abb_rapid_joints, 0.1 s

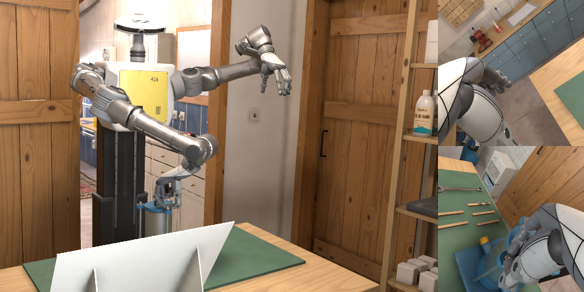R joints 79 26 -92 51 -82 106 2, 615 -141 184, 0 0 -100, -80 -60 0, 0, tips 18 40 121, 19 64 124, 7 48 68, -11 47 60. L joints 69 97 -40 136 86 -79 62, 521 341 553, 0 0 -100, -100 0 0, 104, tips 9 10 133, 25 -112 135, 7 -113 135, -11 -113 131. Torso joints 932. Base. Camera 1878 -830 626, -81 56 -16, 56 83 4
T_ROB_R: MoveAbsJ [78.9,26.3,-92.1,50.9,-81.6,105.8,2.2], vmax, fine, tool0;
T_ROB_R: g_MoveTo 0.0;
T_ROB_R: Set_thumb [18.0,40.0,121.4];
T_ROB_R: Set_index [19.2,63.9,124.0];
T_ROB_R: Set_middle [7.4,48.2,68.1];
T_ROB_R: Set_ring [-10.8,47.1,60.1];
T_ROB_L: MoveAbsJ [68.9,97.3,-39.8,136.3,86.1,-79.5,61.8], vmax, fine, tool0;
T_ROB_L: g_MoveTo 103.7;
T_ROB_L: Set_thumb [8.8,9.9,133.1];
T_ROB_L: Set_index [24.9,-112.5,134.8];
T_ROB_L: Set_middle [6.5,-112.5,135.3];
T_ROB_L: Set_ring [-11.4,-113.2,131.3];
Set_torso [931.9];
Set_base [0.0,0.0,0.0];

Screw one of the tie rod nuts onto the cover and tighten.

T_ROB_R: MoveAbsJ [74.6,27.9,-86.2,44.8,-72.1,104.4,22.8], vmax, fine, tool0;
T_ROB_R: Set_thumb [18.0,47.0,119.4];
T_ROB_R: Set_index [20.7,54.1,119.6];
T_ROB_R: Set_middle [7.4,48.2,68.0];
T_ROB_R: Set_ring [-10.8,47.1,60.0];
T_ROB_L: MoveAbsJ [68.9,97.2,-39.8,136.3,86.1,-79.4,61.8], vmax, fine, tool0;
Set_base [-0.1,0.0,0.0];
